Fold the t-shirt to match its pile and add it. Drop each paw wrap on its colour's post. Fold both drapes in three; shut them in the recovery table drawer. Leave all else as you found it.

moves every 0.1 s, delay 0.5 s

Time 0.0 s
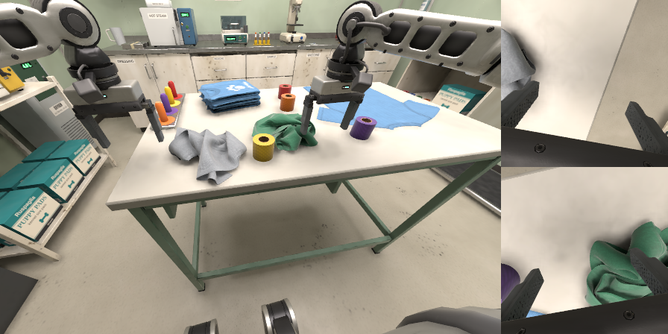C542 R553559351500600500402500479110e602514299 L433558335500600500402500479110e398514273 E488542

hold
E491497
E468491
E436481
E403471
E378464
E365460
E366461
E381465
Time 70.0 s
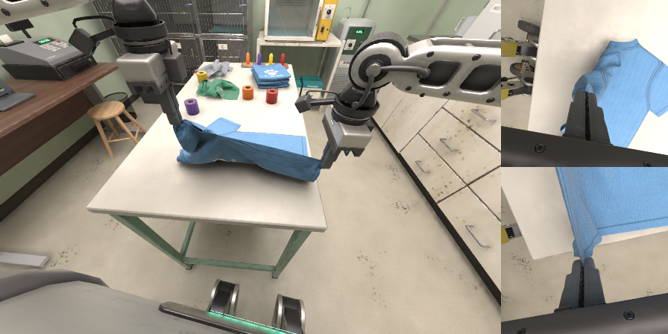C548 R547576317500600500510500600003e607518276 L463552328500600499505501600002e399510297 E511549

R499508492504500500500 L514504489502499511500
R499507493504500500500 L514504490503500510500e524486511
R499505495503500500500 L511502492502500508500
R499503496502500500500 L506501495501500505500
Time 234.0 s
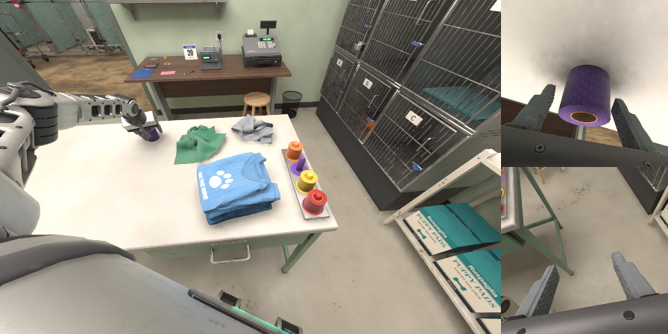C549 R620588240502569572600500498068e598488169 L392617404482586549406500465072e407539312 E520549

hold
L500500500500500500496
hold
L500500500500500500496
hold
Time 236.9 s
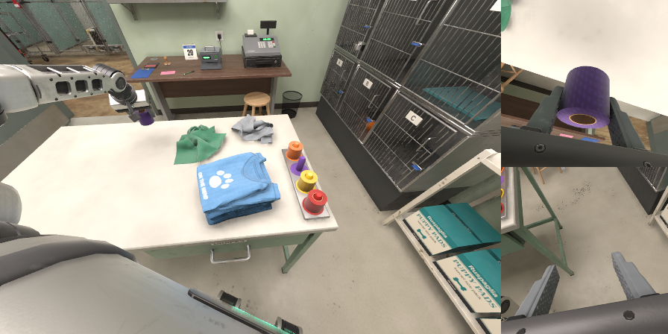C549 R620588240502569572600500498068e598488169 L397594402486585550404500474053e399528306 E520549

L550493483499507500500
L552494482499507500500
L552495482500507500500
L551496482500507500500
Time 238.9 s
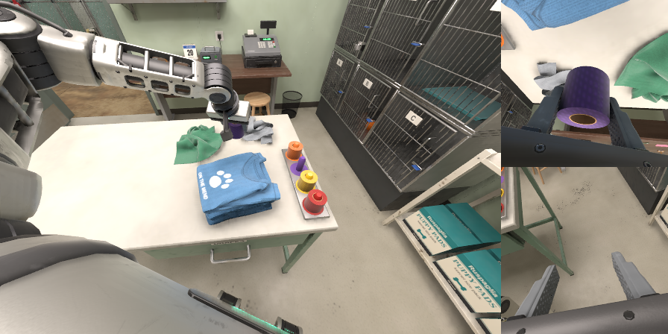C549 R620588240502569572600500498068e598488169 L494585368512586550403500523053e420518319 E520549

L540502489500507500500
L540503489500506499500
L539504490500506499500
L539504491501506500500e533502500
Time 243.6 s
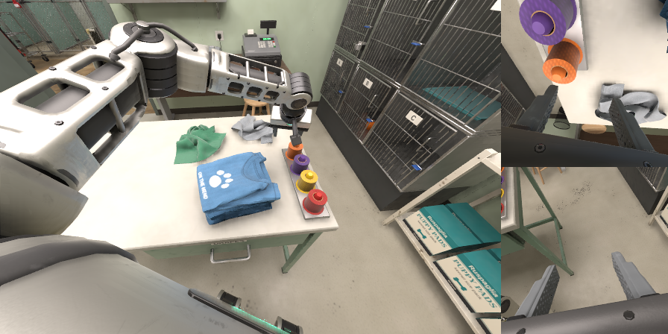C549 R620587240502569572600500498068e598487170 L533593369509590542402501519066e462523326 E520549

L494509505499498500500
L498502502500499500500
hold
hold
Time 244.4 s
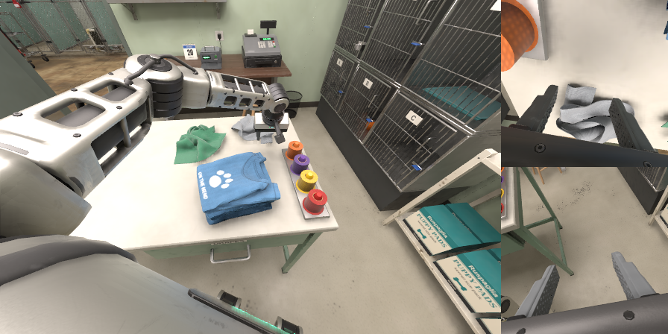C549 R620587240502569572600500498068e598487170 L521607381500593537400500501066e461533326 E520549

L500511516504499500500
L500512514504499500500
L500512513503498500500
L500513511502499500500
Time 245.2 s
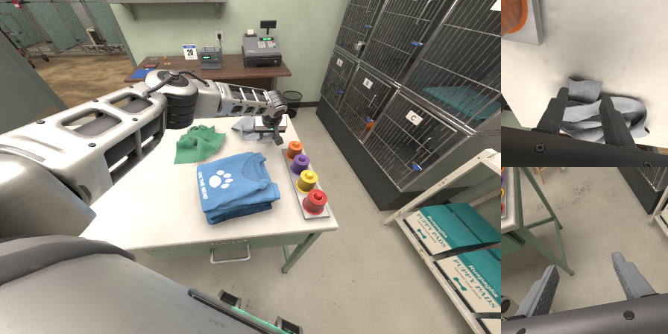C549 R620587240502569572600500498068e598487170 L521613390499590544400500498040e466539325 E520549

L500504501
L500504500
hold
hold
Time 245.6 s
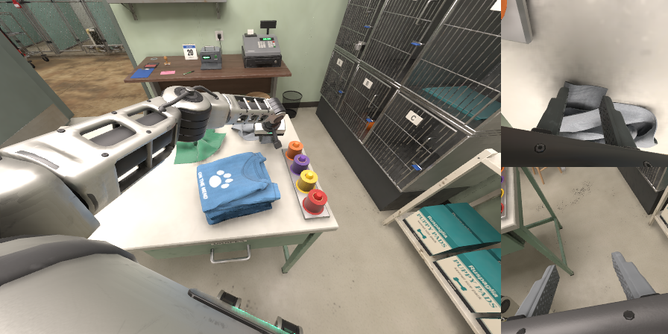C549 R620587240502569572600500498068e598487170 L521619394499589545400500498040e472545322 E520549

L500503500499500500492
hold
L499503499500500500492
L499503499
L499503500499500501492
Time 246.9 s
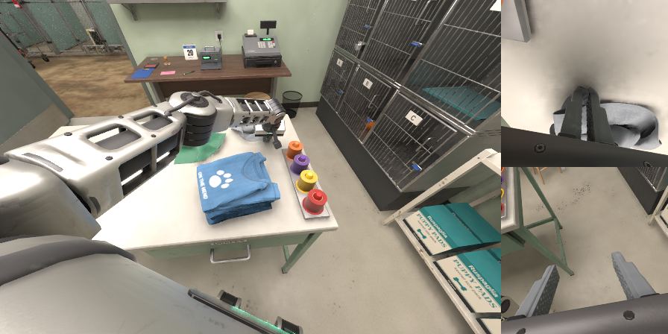C549 R620588240502569572600500498068e598487170 L521620395499589546400501498008e474547321 E520549

hold
L499493498e496490503
L498481496
L497467497
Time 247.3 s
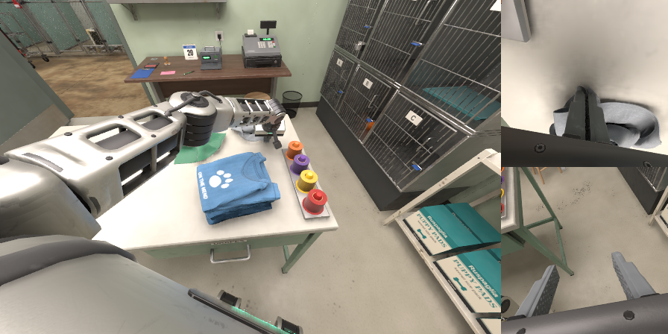C549 R620588240502569572600500498068e598487170 L521620395499589546400500498002e474547321 E520549

L496459497502501500500
L494455498504503500500
Re500501500 L493455499505504500500e475468505
L492455500506504500500e475469502
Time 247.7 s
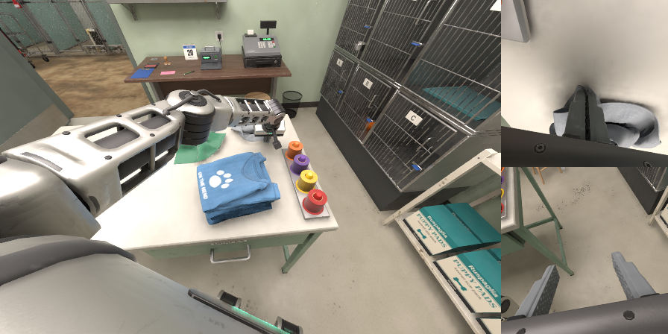C549 R619588240502569572600500498068e598488170 L521619394499589546400500498002e473545322 E520549

L491456500506504500500e476471500
L490456501506504500500
L489456501506504500500
L490456500506504499500
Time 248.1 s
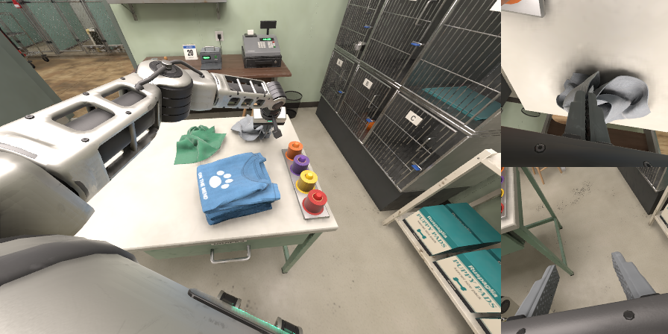C549 R620588240502569572600500498068e598488169 L519603393500587549400500500002e463534326 E520549

L490455500506505499500
L490455500507505500500e480478493
L492455499508504499500e481478492
L493455498508504498500e480483492
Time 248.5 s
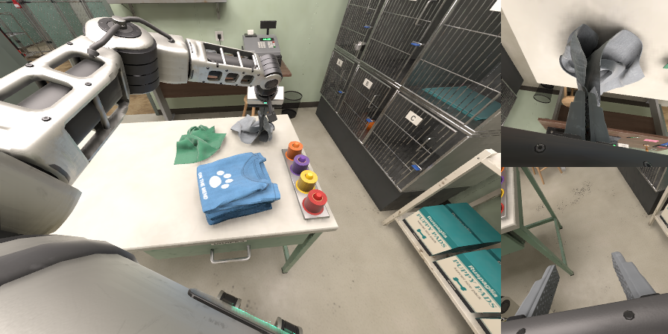C549 R620588240502569572600500498068e598488169 L515583393504582556400500506002e453521326 E520549

L492455499509505498500e479485491
L492455499510505498500e480487491
L492455498510505498500e480487490
L492455497509505498500e481488490
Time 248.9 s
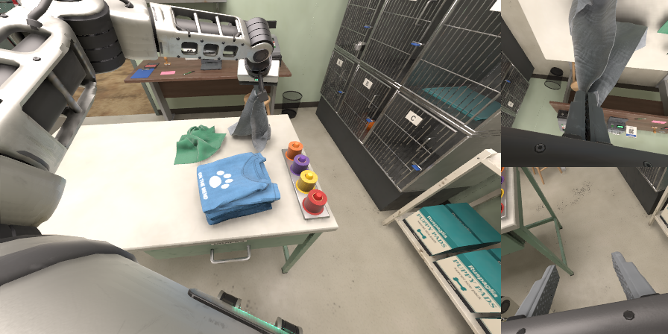C549 R620588240502569572600500498068e598488169 L510563393509576564401500513002e443512324 E520549

L493454497509505498500e483489490
L493454497510505497500e485490490
L493455497510505497500e485492490
L493454497510505498500e486493490
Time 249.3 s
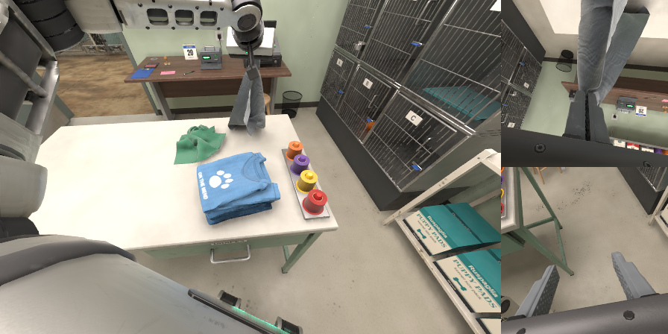C549 R620588240502569572600500498068e598488169 L507544392516567573402501520002e434505320 E520549

L494455496509505498500e488493491
L495465496507504498500e491495493
L497476498505502498500e494497495
L498488500503501499500
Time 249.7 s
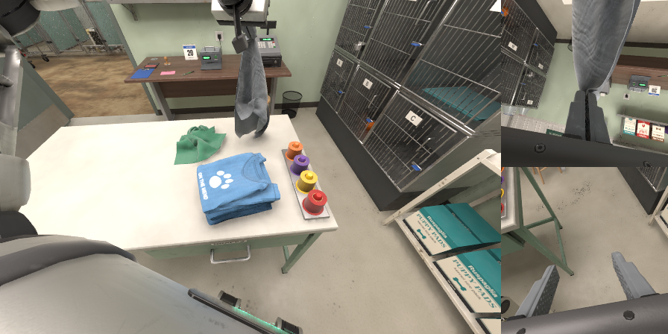C549 R620588240502569572600500498068e598488169 L504524391524555580404501528002e426500316 E520549

hold
L500500500
hold
hold
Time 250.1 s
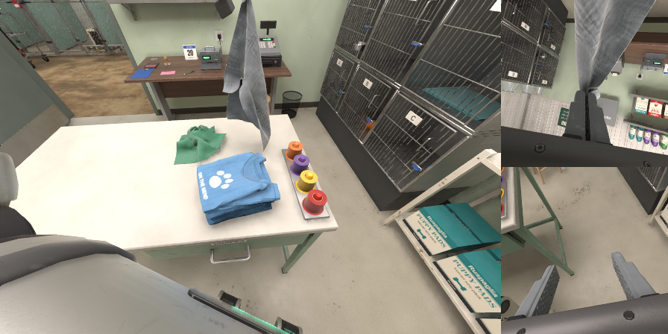C549 R620588240502569572600500498068e598488169 L501505389531543585406500534002e421497312 E520549

hold
hold
hold
hold
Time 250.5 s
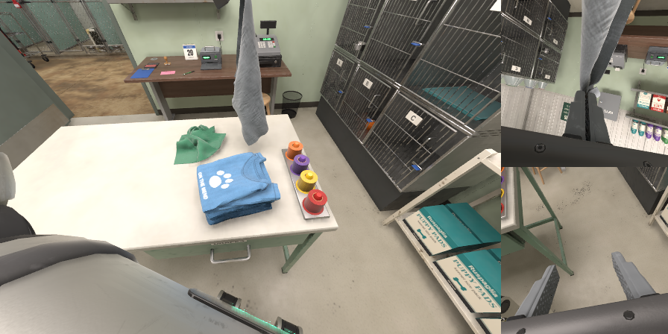C549 R620588240502569572600500498068e598488169 L501502389532541586406500535002e420497311 E520549

hold
hold
hold
hold
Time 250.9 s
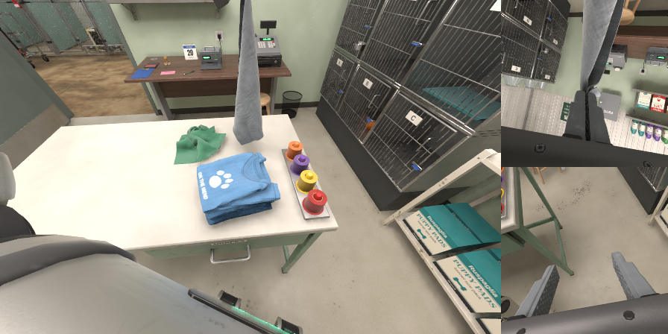C549 R620588240502569572600500498068e598488169 L501502389532541586406500535002e420497311 E520549

hold
hold
hold
hold
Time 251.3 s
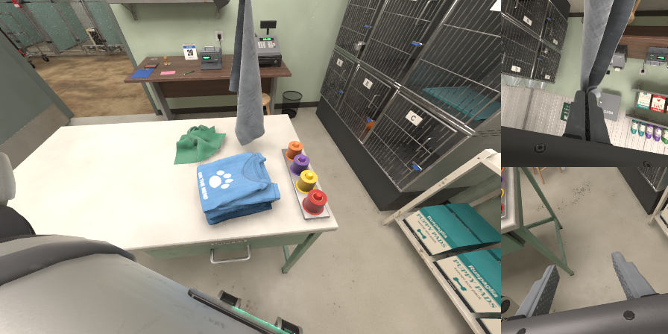C549 R620588240502569572600500498068e598488169 L501502389532541586406500535002e420497311 E520549

hold
hold
hold
hold
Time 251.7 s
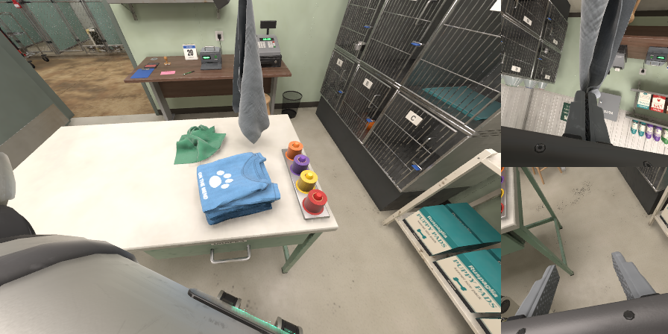C549 R620588240502569572600500498068e598488169 L501502389532541586406500535002e420497311 E520549

hold
hold
hold
hold
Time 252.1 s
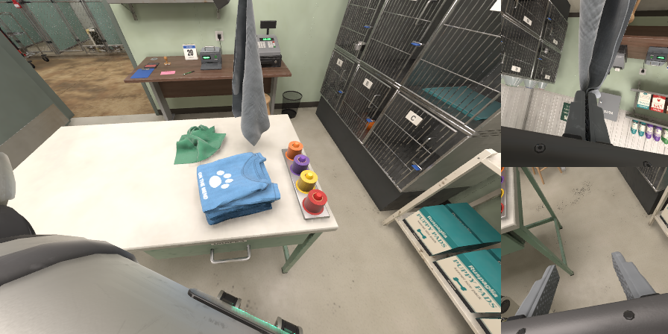C549 R620588240502569572600500498068e598488169 L501502389532541586406500535002e420497311 E520549

hold
hold
hold
hold
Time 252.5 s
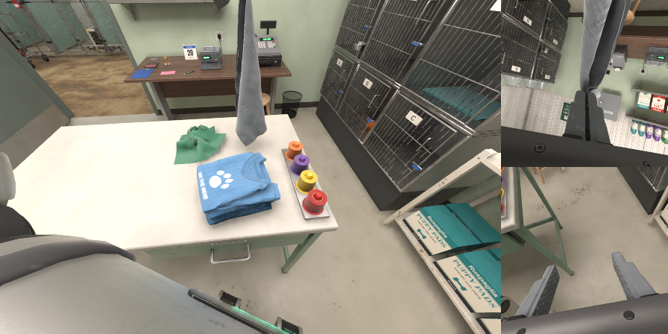C549 R620588240502569572600500498068e598488169 L501502389532541586406500535002e420497311 E520549

hold
hold
hold
hold
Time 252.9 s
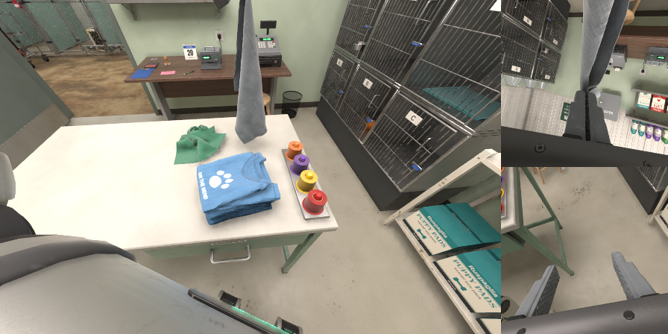C549 R620588240502569572600500498068e598488169 L501502389532541586406500535002e420497311 E520549

hold
hold
hold
hold
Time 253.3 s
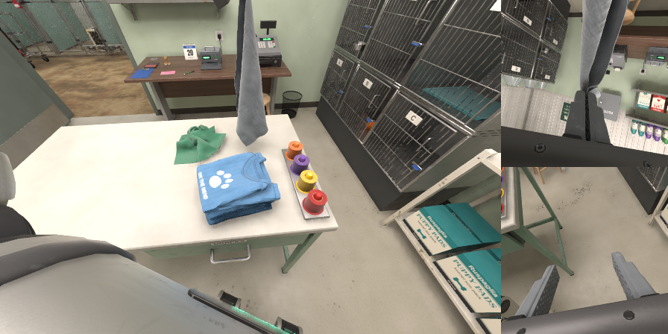C549 R620588240502569572600500498068e598488169 L501502389532541586406500535002e420497311 E520549

hold
hold
hold
hold
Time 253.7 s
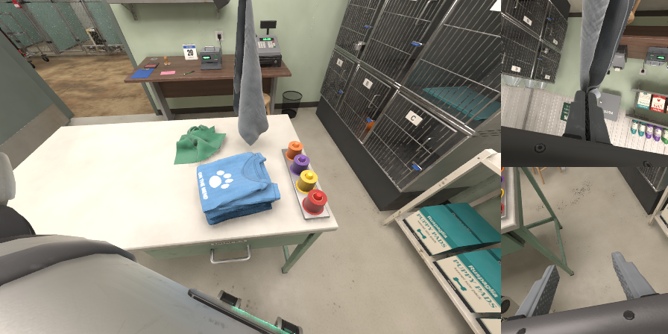C549 R620588240502569572600500498068e598488169 L501502389532541586406500535002e420497311 E520549

hold
hold
hold
hold
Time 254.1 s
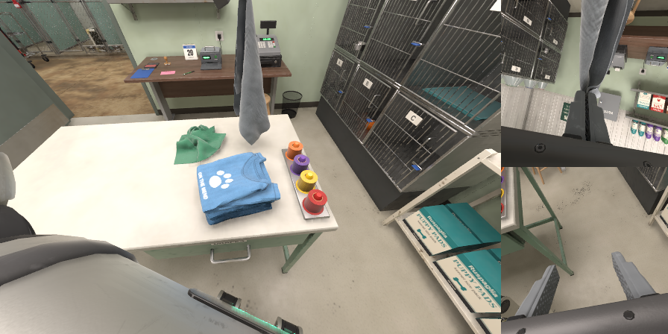C549 R620588240502569572600500498068e598488169 L501502389532541586406500535002e420497311 E520549

hold
hold
hold
hold
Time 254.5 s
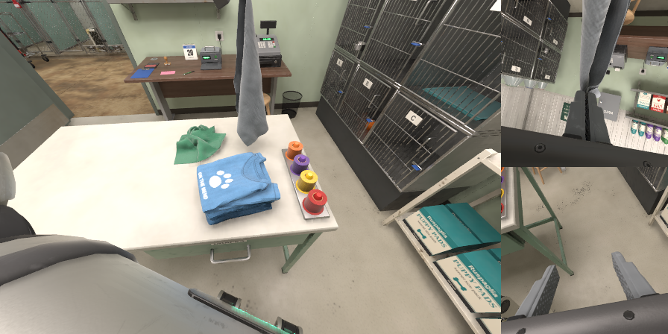C549 R620588240502569572600500498068e598488169 L501502389532541586406500535002e420497311 E520549

hold
hold
hold
hold
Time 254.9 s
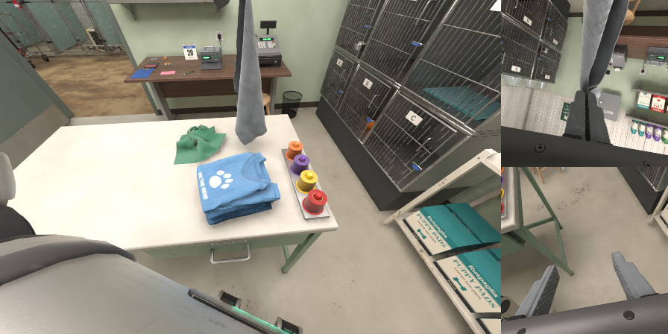C549 R620588240502569572600500498068e598488169 L501502389532541586406500535002e420497311 E520549

hold
hold
hold
hold
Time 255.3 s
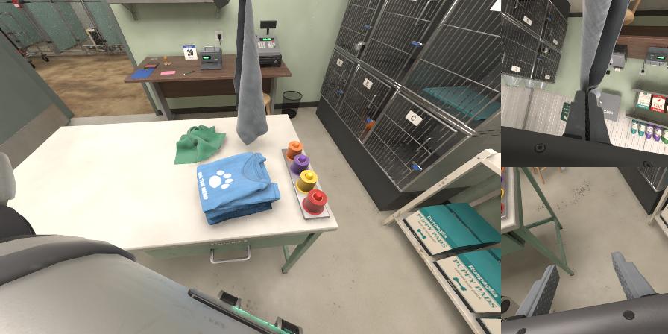C549 R620588240502569572600500498068e598488169 L501502389532541586406500535002e420497311 E520549

hold
hold
hold
hold
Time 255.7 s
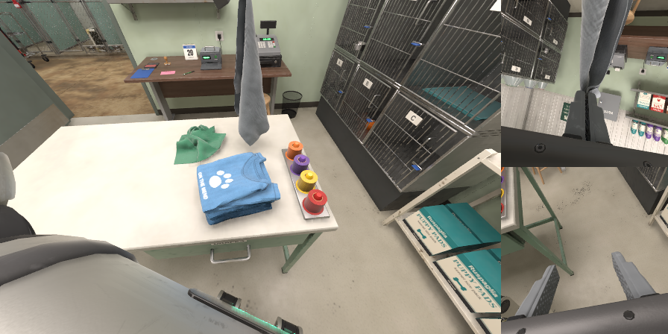C549 R620588240502569572600500498068e598488169 L501502389532541586406500535002e420497311 E520549

hold
hold
hold
hold
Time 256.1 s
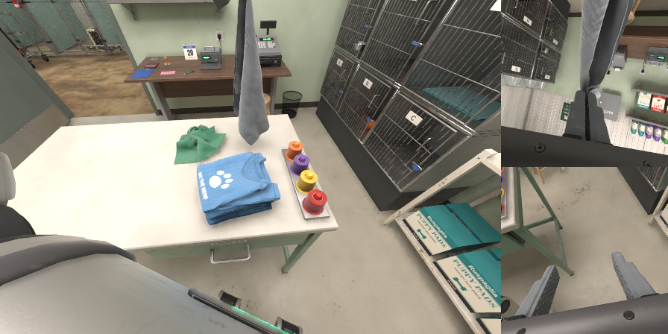C549 R620588240502569572600500498068e598488169 L501502389532541586406500535002e420497311 E520549

hold
hold
hold
hold
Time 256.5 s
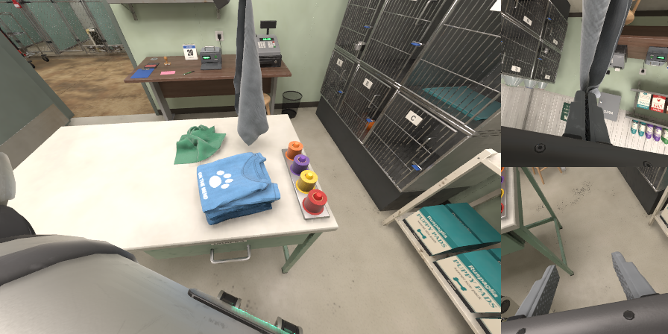C549 R620588240502569572600500498068e598488169 L501502389532541586406500535002e420497311 E520549

hold
hold
R498493508501498500492 L503493498500503500500
R496485517503496500500 L506485496501506500500
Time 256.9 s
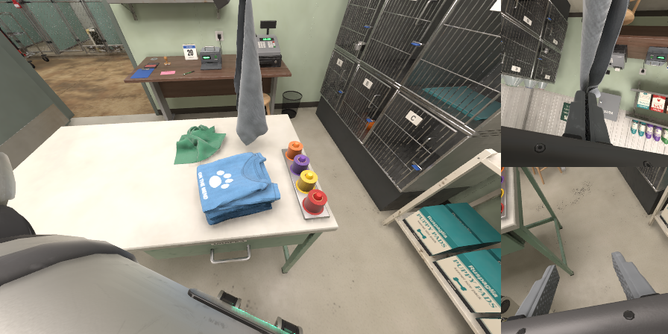C549 R620588240502569572600500498068e598488169 L501502389532541586406500535002e420497311 E520549

R494478525505494501500 L508477494501508500500
R493473530506492501500 L510472491501510499500
R491471532506492501500 L511470490502511499500
R490472532506492501500 L510472490502511499500
R491474529507492501500e503494510 L510476489502511499500e500495497
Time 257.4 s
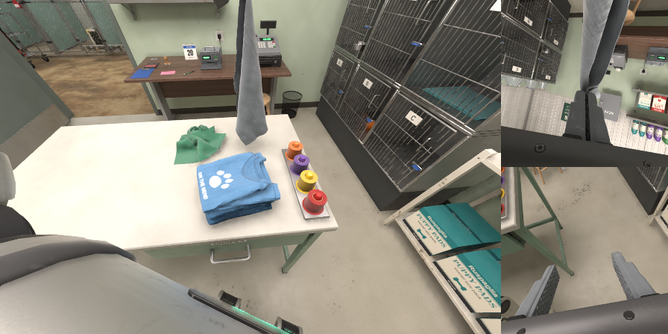C549 R619587241501569572600500499064e598487170 L501501389533541585407500536002e420496311 E520549

R491477526507492501500 L509481489501511499500
R491481523506492500500 L508488489501512499500
R491484522505492501500 L508493488501513499500
R490486520504493501500 L508496487501514500500
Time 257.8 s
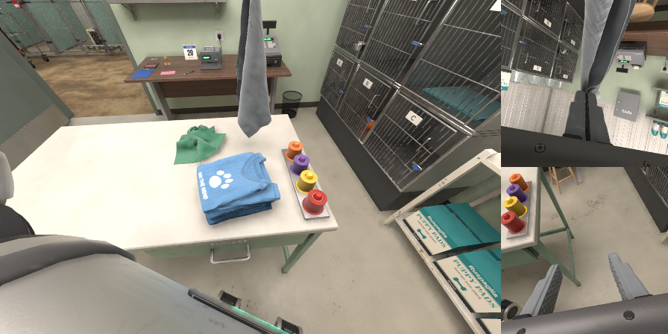C549 R616576254492563577600501510060e598483174 L505490386545539580413500549002e420495311 E520549

R490487518503493501500 L508497486500515501500
R489488518503493502500 L507498486500515500500
R488488518503493502500 L507499486500515500500
R488488517503494501500 L508499485500515501500
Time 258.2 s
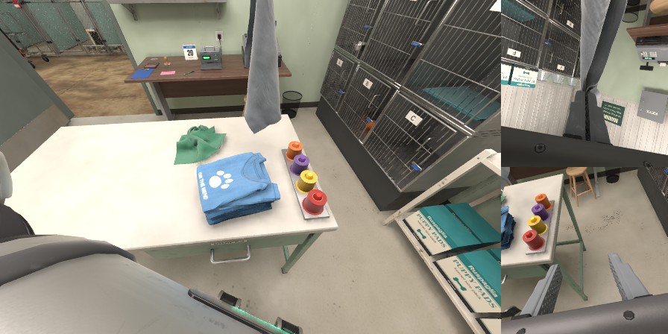C549 R612566265482556581598500522060e599482178 L509482381559537572423500563002e420494310 E520549

R487489516503494501500 L508498484500515501500
R487489516503493502500 L508499483500515501500
R486490516502493502500e506500511 L508499484500515500500e504503503
R485490515502494501500e505500511 L507499484499515500500
